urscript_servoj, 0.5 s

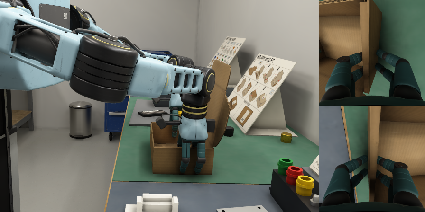R joints 75 25 -91 88 -100 78 144, 473 -47 24, -2 10 -100, -17 98 10, 8, tips 18 -15 130, 19 9 128, -19 8 128, -19 -17 130. L joints 45 56 -59 111 -105 75 147, 442 170 33, 6 -32 -94, -16 93 -33, 8, tips 18 16 129, 19 -8 127, -19 -9 127, -19 15 129. Torso joints 734. Base. Camera 458 -860 357, -8 97 -22, 99 9 4
servoj([1.3025, 0.4402, -1.5813, 1.5437, -1.7507, 1.3630, 2.5063]) # right
rq_move(236) # right
set_thumb([0.018, -0.015, 0.130]) # right
set_index([0.019, 0.009, 0.128]) # right
set_middle([-0.019, 0.008, 0.128]) # right
set_ring([-0.019, -0.017, 0.130]) # right
servoj([0.7882, 0.9734, -1.0225, 1.9360, -1.8242, 1.3083, 2.5583]) # left
rq_move(237) # left
set_thumb([0.018, 0.016, 0.129]) # left
set_index([0.019, -0.008, 0.127]) # left
set_middle([-0.019, -0.009, 0.127]) # left
set_ring([-0.019, 0.015, 0.129]) # left
set_torso([0.734])
set_base([0.000, 0.000, 0.0000])

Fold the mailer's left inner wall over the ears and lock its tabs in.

servoj([1.3192, 0.4460, -1.5698, 1.5605, -1.7370, 1.3817, 2.5137]) # right
rq_move(135) # right
set_thumb([0.018, -0.035, 0.131]) # right
set_index([0.019, 0.034, 0.131]) # right
set_middle([-0.019, 0.033, 0.131]) # right
set_ring([-0.019, -0.035, 0.131]) # right
servoj([0.8014, 0.9528, -1.0370, 1.9340, -1.8476, 1.3376, 2.5769]) # left
rq_move(255) # left
set_thumb([0.018, 0.016, 0.130]) # left
set_index([0.019, -0.003, 0.125]) # left
set_middle([-0.018, -0.005, 0.125]) # left
set_ring([-0.019, 0.011, 0.129]) # left
set_base([0.000, 0.000, 0.0006])
